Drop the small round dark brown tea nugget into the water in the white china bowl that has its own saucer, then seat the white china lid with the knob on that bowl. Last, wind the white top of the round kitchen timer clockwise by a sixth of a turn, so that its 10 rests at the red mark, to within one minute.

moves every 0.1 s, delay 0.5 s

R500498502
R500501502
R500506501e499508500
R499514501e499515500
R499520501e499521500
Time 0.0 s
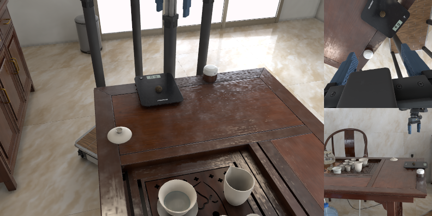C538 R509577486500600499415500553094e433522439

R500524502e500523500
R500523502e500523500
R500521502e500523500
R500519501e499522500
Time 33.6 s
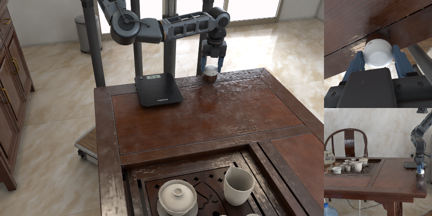C538 R555646509501600503400500508061e469589483

R500510502500518500500
R500510502499518500500e498505505
R500510502499519500500e500501501
R500510502499518500500
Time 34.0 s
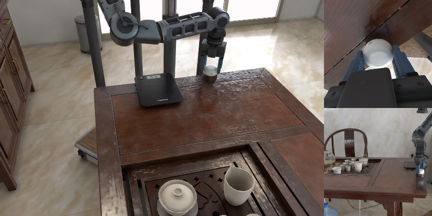C538 R555646509501600503406500534061e467591486

R500510502500518500500
R500510502499516500500e499503502
R500509502499512500500e501498496
R500506502500507500500e501497496
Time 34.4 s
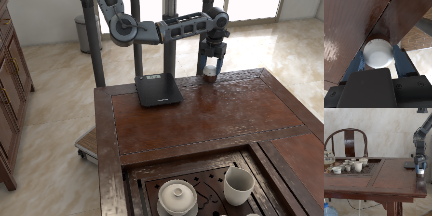C538 R555646509502600503418500557061e466593487

R500503502e501499499
R500502502e501500501
Re501501502
hold
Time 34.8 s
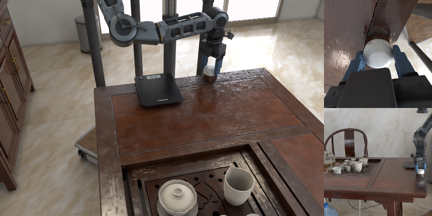C538 R555646509503600502434500575061e466593487

hold
R500502502500500500533
hold
hold
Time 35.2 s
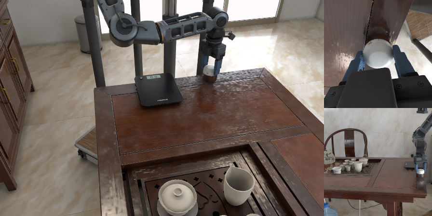C538 R555646509503600502439500579061e466592486

hold
hold
R500498501
R500498501
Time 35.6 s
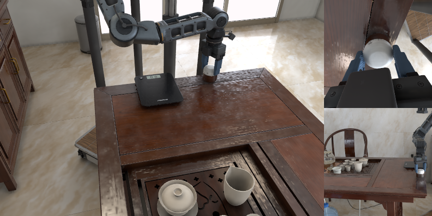C538 R555646509503600502439500579061e467592486

hold
R500493501
R500482501
R501469500499500499500e505485484
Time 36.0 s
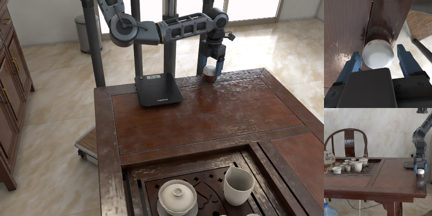C538 R555647510502600502439500579082e467592486

R503457500499500497500e506479478
R505453499499500495500e506475474
R506455500498500493500e505478478
R506462500498500494500
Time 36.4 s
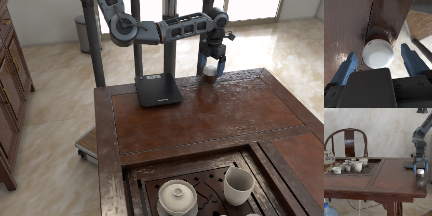C538 R555646510502600502439500579094e467592486

R504472501499500495500
R502484500
R501492500
hold
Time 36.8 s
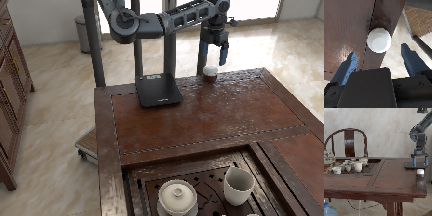C538 R556631509507600501439503579094e469584478

R500499502
hold
hold
hold
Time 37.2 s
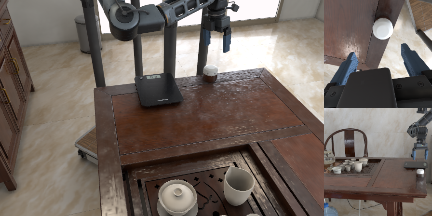C538 R557619509514599499439509579094e470580473

hold
hold
R500499502
hold
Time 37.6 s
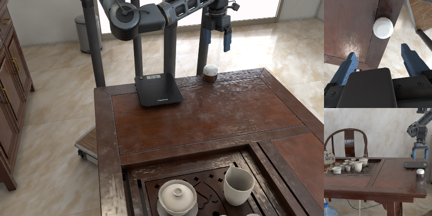C538 R558618509514599499439509579094e470579473

hold
R499499501
hold
hold
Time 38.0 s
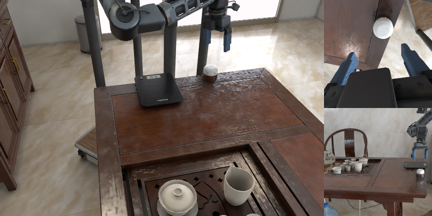C538 R558618509514599499439509579094e470579473

hold
hold
hold
hold
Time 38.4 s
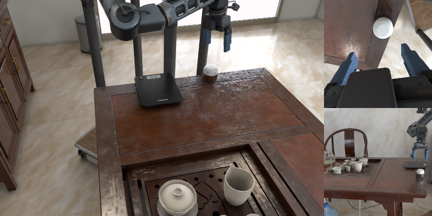C538 R558619509514599499439509579094e470579473

hold
hold
hold
hold
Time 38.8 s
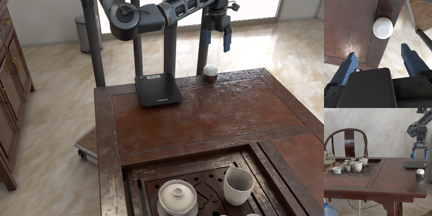C538 R558619509514599499439509579094e470580473

hold
hold
hold
hold
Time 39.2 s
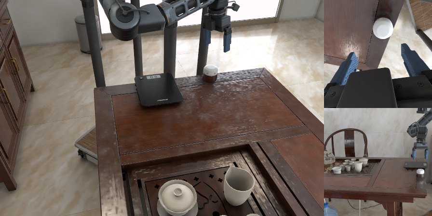C538 R558619509514599499439509579094e470580473

done
